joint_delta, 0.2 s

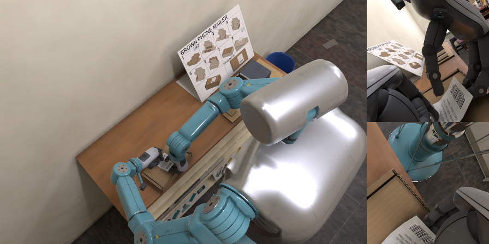R joints 61 -9 -93 76 59 -73 -100, 366 142 88, 62 23 -75, -77 1 -64, 21, tips 15 29 124, 21 65 125, 4 65 126. L joints 31 34 -41 73 104 -69 -77, 412 150 71, -14 -36 -92, -13 93 -35, 0, tips 21 -44 80, 17 -48 124, 7 -43 74. Torso joints 445. Base. Camera 1 367 1223, 35 -32 -88, -75 -66 -6

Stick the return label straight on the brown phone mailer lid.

R499501499505498498504501t500500500i500501500m500501499 L500497498492497501496500t500500501i500500500m500500500 B500500500
